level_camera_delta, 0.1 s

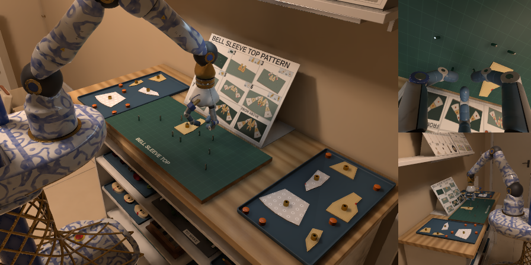R 21 623 987, 0 100 -1, -52 1 85, 27, tips 0 -21 133, 18 11 133, -19 11 133. Base. Camera 693, 0 55 83, 100 0 0

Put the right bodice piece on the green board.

R500500500500500500501t500500500i500500500m499501500 B501454501
